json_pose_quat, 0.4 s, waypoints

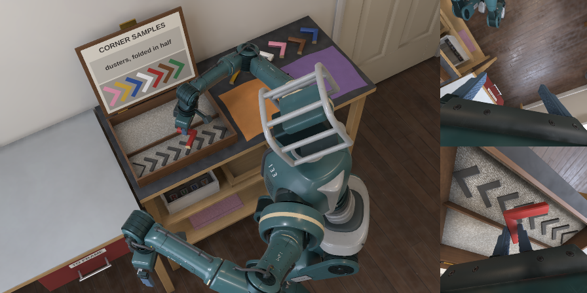R 469 -191 83, 17 -1 -99, 13 99 1, 17. L 386 388 305, 0 0 -100, 0 100 0, 110. Base. Camera 39 806 1521, 17 -54 -83, -98 -19 -8
{"right": {"position": [0.469, -0.191, 0.083], "rotation": [0.084, 0.068, 0.994, 0.000], "gripper": 0.017}, "left": {"position": [0.386, 0.388, 0.305], "rotation": [0.000, -0.001, 1.000, 0.000], "gripper": 0.110}, "base": [0.000, 0.000, 0.000]}

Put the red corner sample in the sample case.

{"right": {"position": [0.468, -0.190, 0.073], "rotation": [0.090, 0.063, 0.994, 0.000], "gripper": 0.009}, "left": {"position": [0.386, 0.388, 0.306]}}
